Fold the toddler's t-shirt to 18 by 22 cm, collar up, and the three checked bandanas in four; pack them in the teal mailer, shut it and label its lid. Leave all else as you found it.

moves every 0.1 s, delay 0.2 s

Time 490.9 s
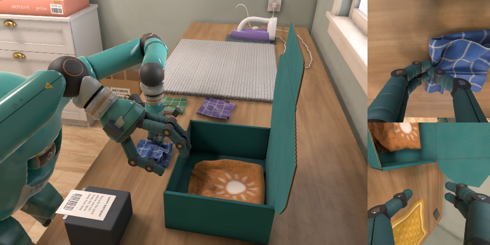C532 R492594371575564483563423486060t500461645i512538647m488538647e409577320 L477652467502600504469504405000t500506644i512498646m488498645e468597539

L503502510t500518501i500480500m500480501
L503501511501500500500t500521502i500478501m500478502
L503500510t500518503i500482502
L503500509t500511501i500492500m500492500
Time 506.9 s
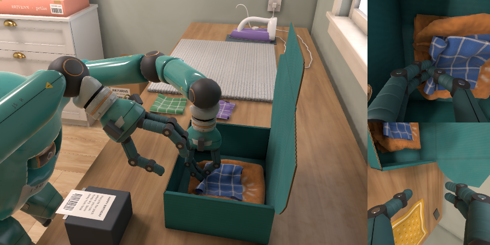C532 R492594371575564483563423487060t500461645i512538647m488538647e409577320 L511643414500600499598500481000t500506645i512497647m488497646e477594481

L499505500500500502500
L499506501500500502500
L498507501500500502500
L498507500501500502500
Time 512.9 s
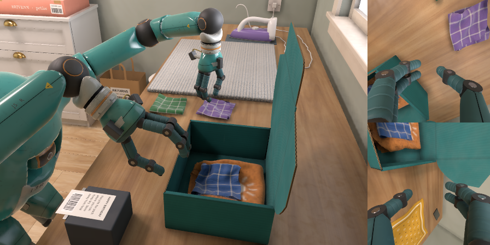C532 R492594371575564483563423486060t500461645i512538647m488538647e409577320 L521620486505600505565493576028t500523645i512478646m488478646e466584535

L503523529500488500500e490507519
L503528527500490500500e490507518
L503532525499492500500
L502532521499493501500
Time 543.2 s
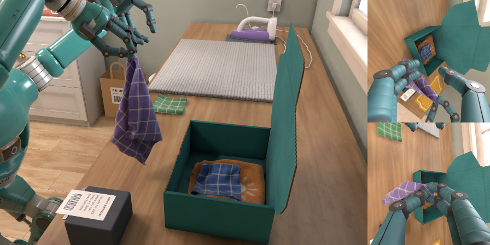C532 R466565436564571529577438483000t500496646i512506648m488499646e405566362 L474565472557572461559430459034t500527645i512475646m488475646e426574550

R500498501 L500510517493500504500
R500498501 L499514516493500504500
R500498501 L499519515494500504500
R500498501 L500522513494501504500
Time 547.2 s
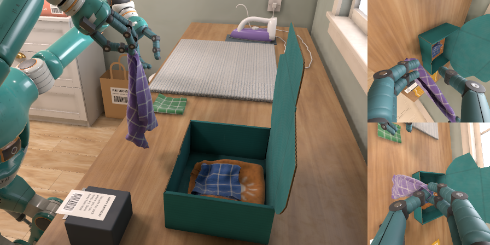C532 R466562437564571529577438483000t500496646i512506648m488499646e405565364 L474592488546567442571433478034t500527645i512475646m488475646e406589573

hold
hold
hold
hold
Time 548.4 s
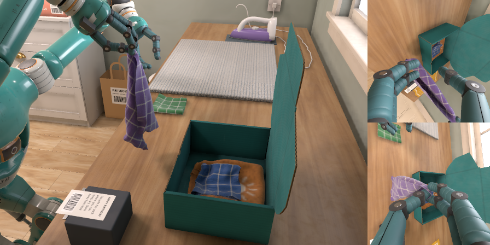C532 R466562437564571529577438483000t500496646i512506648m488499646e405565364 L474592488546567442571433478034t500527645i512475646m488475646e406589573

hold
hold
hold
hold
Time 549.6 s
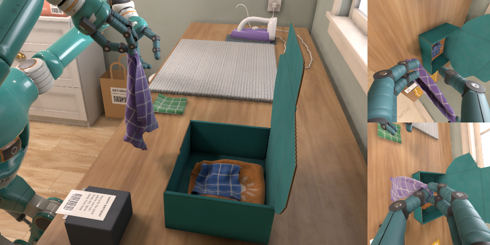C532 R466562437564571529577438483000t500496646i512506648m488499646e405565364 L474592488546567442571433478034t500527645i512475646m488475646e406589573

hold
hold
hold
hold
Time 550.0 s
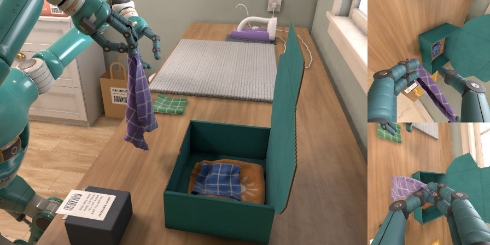C532 R466562437564571529577438483000t500496646i512506648m488499646e405565364 L474592488546567442571433478034t500527645i512475646m488475646e406589573

R500500500499498500500 L500501499499501501500
R500500500500496500500 L499503499498501503500
R501500500500494500500 L499504499497502506500
R501500500500492500500 L498505498496502507500
R502500501500491500500 L498507496495502508500
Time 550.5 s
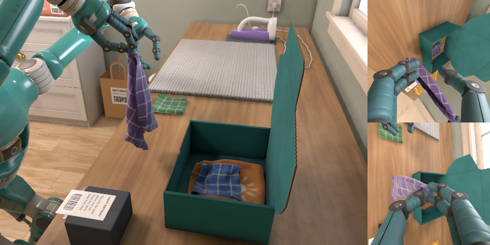C532 R466562437562571532578438486000t500496646i512506648m488500646e405566363 L473592487543567440573435479034t500527645i512475646m488475646e406589573

R502500501500490500500 L497507496494503509500
R501500501500490500500 L497507495494503509500
R501500501500490500500 L497507494495503509500
R502500500500490500500 L497508493495503509500
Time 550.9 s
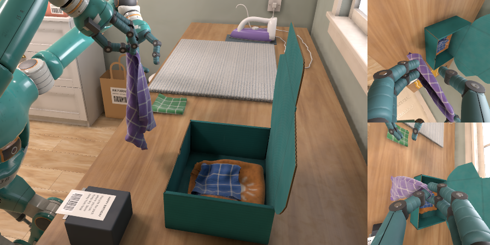C532 R466562438557571540579438497000t500496646i512506648m488500646e407568362 L472595485532567433580443480034t500527645i512475646m488475646e407589573

R501500501500490500500 L496509494494503509500
R501500501500490500500 L496508494494503509500
R502500501500490500500 L496508493495503509500
R502500501500489500500t500530479 L496509492495503509500
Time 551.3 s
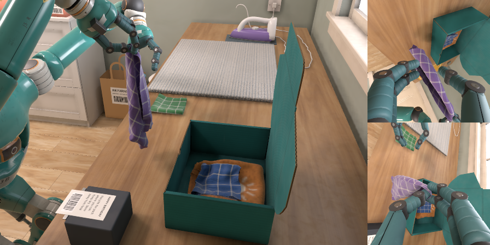C532 R467562438551572548578438509000t500496646i512506648m488500646e408571362 L470599483520565426586452481034t500527645i512475646m488475646e408590573

R501501501500489500500 L496509492496503509500
R501501501500490500500 L495509491497503510500
R502500501500490500500 L495509490498503510500
R502500501500489500500 L495509489498503510500
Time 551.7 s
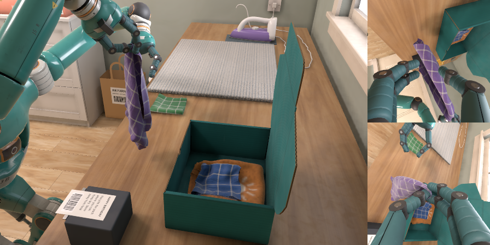C532 R467562439542572556576438521000t500496645i512506648m488500646e410573363 L468603479507562422591464480034t500527645i512475646m488475646e411591572

R502500501500489500500 L494510488498503510500e509499494
R502500501500489500500 L494511488499503510500
R501500501500489500500 L493510487499503510500
R502500502500490500500 L494511486498503511500
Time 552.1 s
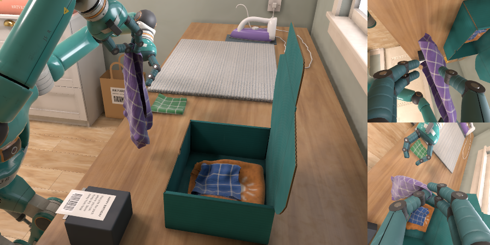C532 R468562439533572562571439533000t500496645i512505647m488500646e412574366 L465607474495560420595477477034t500527645i512475646m488475646e415591569

R502500502500490500500 L494510486498503510500
R502500501500490500500 L494510486499503510500
R501500501500491500500 L493510487499503509500
R501500501500493500500 L495508489499502506500
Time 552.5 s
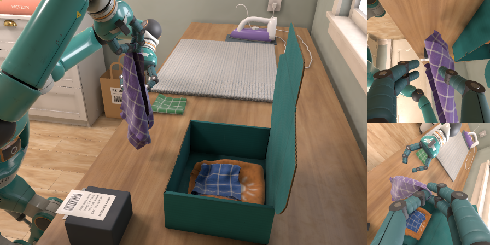C532 R468562440523572566565439544000t500496645i512505647m488500646e413574370 L462611468482556419596492473034t500527645i512475646m488475646e420593566

R501500501500495500500 L496505493499501504500
L498502496
L499501499500500501500
L500500500
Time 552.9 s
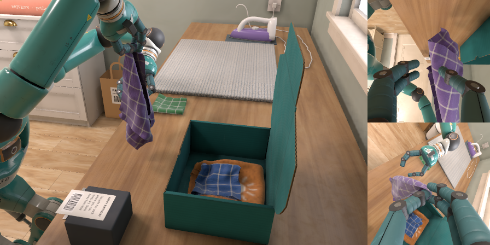C532 R468562440516572568561439550000t500496645i512505647m488500646e414574373 L460614464475553419596500470034t500527645i512475646m488475646e422594564

hold
hold
hold
hold
hold
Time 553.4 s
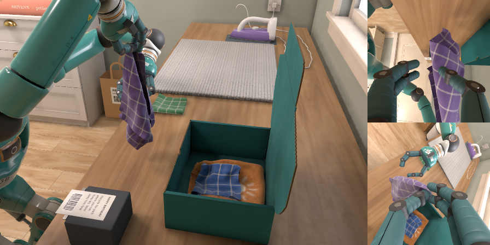C532 R468562441516572568561439550000t500496645i512505647m488500646e414574373 L460614464475553419596500470034t500527645i512475646m488475646e422594564

hold
R500500500500499500500
R500500500500500500500
R500500500500502500500 L500500500499498500500t500492498i500506499m500506499
R501500500500504500500 L500499500499496500500t500497500i500502500m500502500
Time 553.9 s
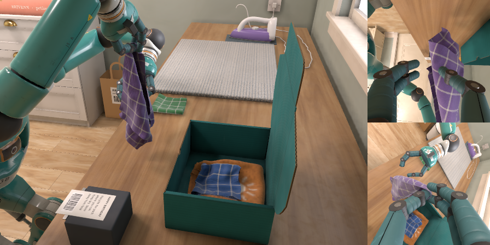C532 R468562440516572568561439550000t500496645i512505647m488500646e414574373 L460614464475553419596500470034t500527645i512475646m488475646e422594564

R501500499500506500500e497497493 L500498501499495500500t500493498i500505499m500505499
R502500499500508500500 L500498502498494500500t500484494i500513496m500513496
R501500499500508500500 L500498501498493500500t500497500i500502500m500502500
R501500500500508499500 L500498501498492500500t500492498i500507499m500507499
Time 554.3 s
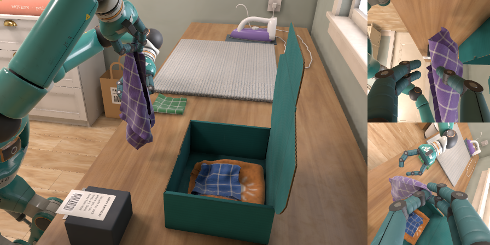C532 R469562440521572567565439546000t500496645i512505647m488500646e413573370 L460614464480552417597500476024t500520644i512479646m488479646e419594567

R502500499500509499500 L500498501498492500500t500509504i500494503m500494503
R502500499500509500500 L500498501498492500500t500508503
R502499499500509500500 L500498501498492500500
R502499499500509500500 L500498502498492500500
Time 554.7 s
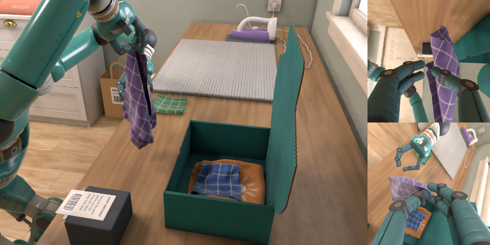C532 R470562440530571563569438537000t500496645i512505647m488500646e412573367 L460613464490549414599499488016t500516644i512483646m488483646e415593570

R502500499500509500500 L500498501498493500500
R502500499500509500500 L500497501498493500500i500499500m500499500
R502500499500509500500 L500497501498492500500
R501500499500509500500 L500498501498492500500
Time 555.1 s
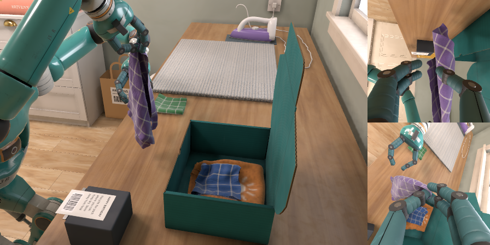C532 R471562439538571559574438527000t500496645i512505647m488500646e411573366 L460612465500547411600499499025t500522645i512480647m488480647e410593572

R502500499500509500500 L500499501498492501500
R503500499500509500500 L500498501498492501500
R502500500500509500500 L500498501498492500500
R501500500500509500500 L500498501498493500500
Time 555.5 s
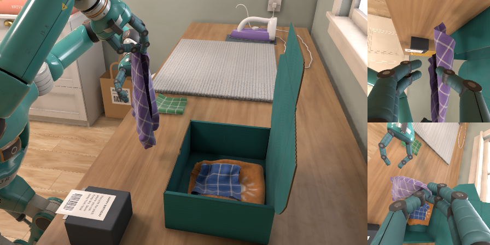C532 R472562439546571553577438517000t500496645i512506648m488499646e410571365 L461611465510544411599500511026t500522645i512479647m488479647e406592575

R501500499500508500500 L500498501499493500500
R502500500500507500500 L500499501499494500500
R502500500500505500500 L500499500499496500500
R500500500500503501500 L500499500499497500500
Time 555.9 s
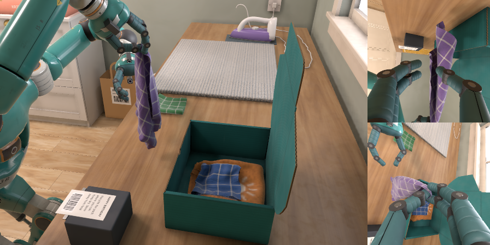C532 R473562438552571547578438507000t500496645i512506648m488499646e409570365 L461610466520542411598500522026t500522645i512479647m488479647e402591576

hold
R500500500
hold
hold
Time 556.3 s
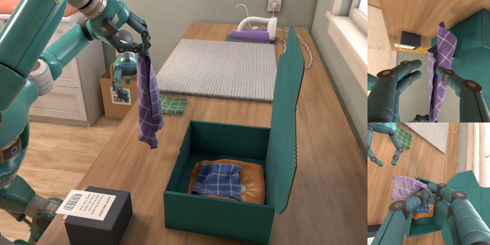C532 R473562438553572545579439504000t500496645i512506648m488499646e409570366 L461609466523541412597500525026t500522645i512479647m488479647e401591576

hold
hold
hold
hold
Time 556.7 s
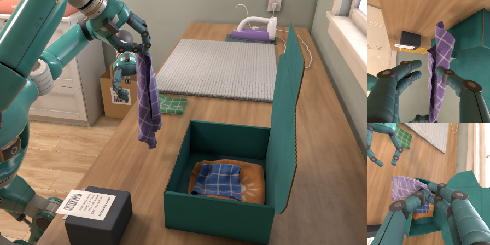C532 R473562438553572545579439504000t500496645i512506648m488499646e409570366 L461609466523541412597500525026t500522645i512479647m488479647e401591576

hold
hold
hold
hold
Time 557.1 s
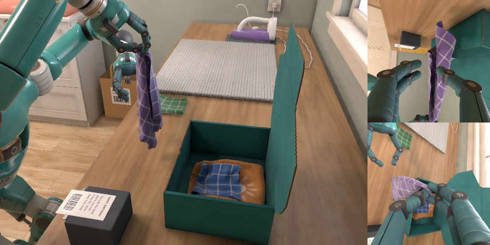C532 R473562438553572545579439504000t500496645i512506648m488499646e409570366 L461609466523541412597500525026t500522645i512479647m488479647e401591576

hold
hold
hold
hold
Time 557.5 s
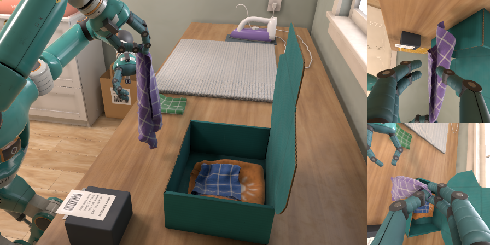C532 R473562438553572545579439504000t500496645i512506648m488499646e409570366 L461609466523541412597500525026t500522645i512479647m488479647e401591576

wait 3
L501501498
L502502496
L503503493
L503503491
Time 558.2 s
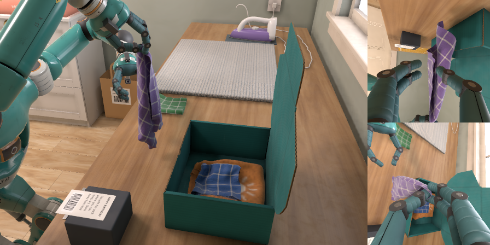C532 R473562438553572545579439504000t500496645i512506648m488499646e409570366 L461610465523541412597500525026t500522645i512479647m488479647e402591576

L503504489
L504505488
L504505488
L504505488
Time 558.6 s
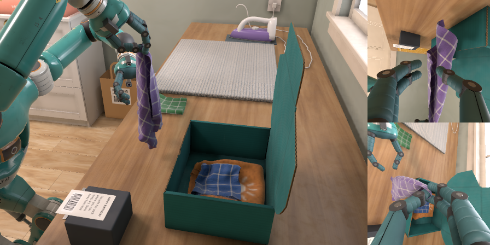C532 R473562438553572545579439504000t500496645i512506648m488499646e409570366 L462611461523541412597500525026t500522645i512479647m488479647e407592574

L504505488
L504506488
L503505489
L503505490
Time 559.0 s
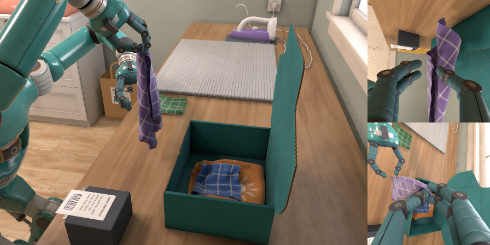C532 R473562438553572545579439504000t500496645i512506648m488499646e409570366 L464613456523541412597500525026t500522645i512479647m488479647e413593571

L502503493
L502502495
hold
L500501499
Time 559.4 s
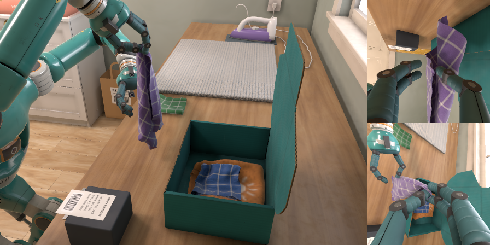C532 R473562438553572545579439504000t500496645i512506648m488499646e409570366 L465615452523541412597500525026t500522645i512479647m488479647e416594569

hold
hold
hold
hold
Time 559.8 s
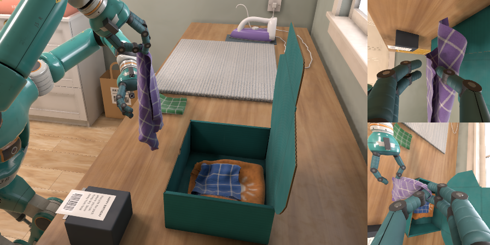C532 R473562438553572545579439504000t500496645i512506648m488499646e409570366 L465616451523541412597500525026t500522645i512479647m488479647e416594569

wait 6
Lt500498500i500503500m500503500
L501500500t500495500i500505500m500506500
Li500505500
Lt500495500i500506500m500506500
Lt500495500i500506500m500506500
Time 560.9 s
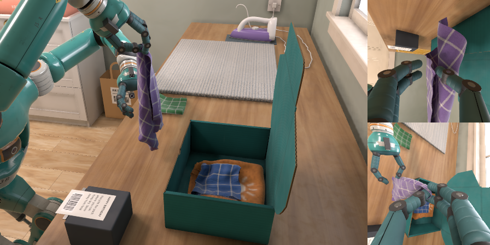C532 R473562438553572545579439504000t500496645i512506648m488499646e409570366 L466616451523541412597500525020t500519645i512482647m488482647e416594569

Lt500495500i500506500m500506500
Lt500495500i500506500m500506500
Lt500495500i500506500m500506500
Lt500495500i500506500m500506500
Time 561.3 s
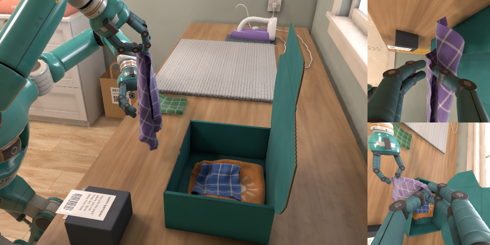C532 R473562438553572545579439504000t500496645i512506648m488499646e409570366 L466616451523541412597500525007t500513645i512489647m488489647e416594569

Lt500495500i500506500m500506500
Lt500495500i500506499m500506499
Lt500495500i500506499m500505499
Lt500494499
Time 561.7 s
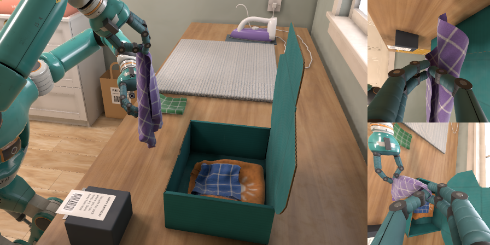C532 R473562438553572545579439504000t500496645i512506648m488499646e409570366 L466616451523541412597500525000t500508646i512495647m488495647e416594569

Lt500489495i500510496m500510496
Lt500477487i500519490m500519490
Lt500468478i500527484m500527484
hold
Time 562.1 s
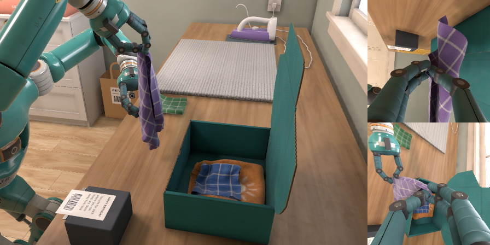C532 R473562438553572545579439504000t500496645i512506648m488499646e409570366 L466616451523541412597500525000t500507647i512496648m488496648e416594569

L501500500
hold
L501500501
L501500501e499496499
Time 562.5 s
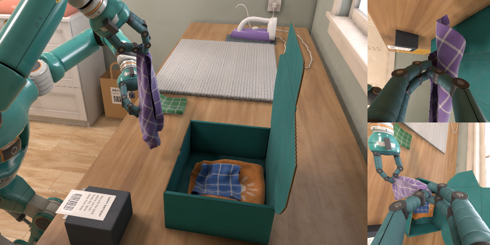C532 R473562438553572545579439504000t500496645i512506648m488499646e409570366 L466616451523541412597500525000t500505645i512498647m488498647e416594569

hold
L501499500
hold
hold
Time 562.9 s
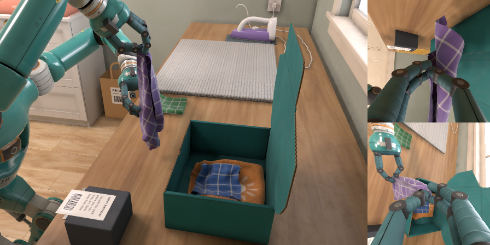C532 R473562438553572545579439504000t500496645i512506648m488499646e409570366 L466615452523541412597500525000t500505645i512498647m488498647e416593569

hold
hold
hold
hold
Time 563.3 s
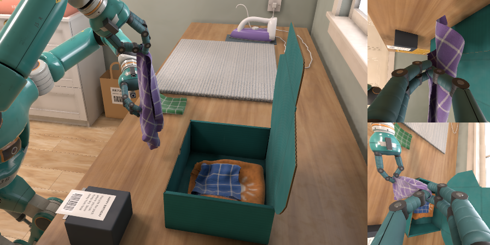C532 R473562438553572545579439504000t500496645i512506648m488499646e409570366 L466615452523541412597500525000t500505645i512498647m488498647e416593569

R498502499499501501500 L500498503502501500500
R496503497499502502500e497497497 L500495506504502500500
R494504495499503503500e496497495 L500491511506504500500
R493506494499504504500e497499495 L500488514508505500500
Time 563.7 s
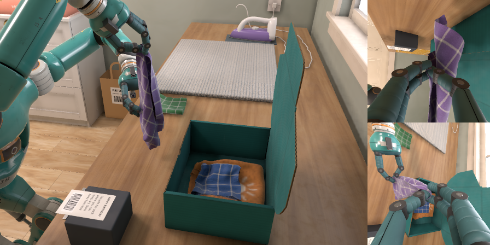C532 R473563438553573544580440504000t500496645i512506648m488499646e409569365 L466615453522543412597500524000t500505645i512498647m488498647e416593569

R492508493499505505500e498499496 L500486515509506500500
R491509492498505506500 L501486515510506500500t500471480
R491509493498505506500 L501485515510506500500
R491509493498505506500 L500485515510506500500
